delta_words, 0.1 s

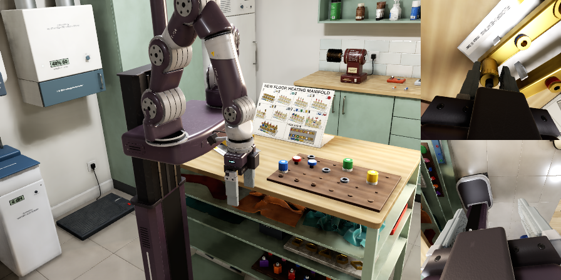R 53 490 856, 0 100 0, -48 0 -88, 94. L 81 664 1697, 0 100 1, 41 -1 91, 37. Base. Camera 759, -2 37 93, 100 6 0

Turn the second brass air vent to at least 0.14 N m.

R right 0 L left 1 tipaway 0 close 33 B500500500
